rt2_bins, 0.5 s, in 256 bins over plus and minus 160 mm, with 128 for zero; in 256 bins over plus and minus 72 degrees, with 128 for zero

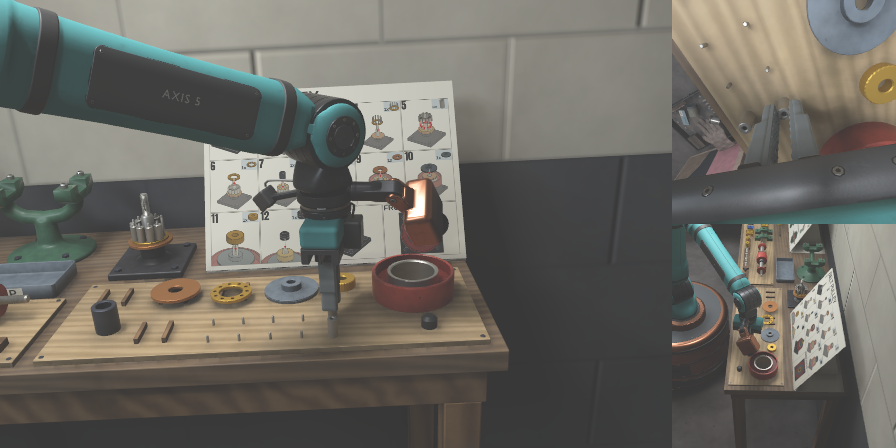R 725 -134 33, 0 0 -100, 85 53 0, 12. Camera 195 -633 418, 69 63 -36, 66 -75 -5

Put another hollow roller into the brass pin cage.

0 129 128 154 128 128 128 255
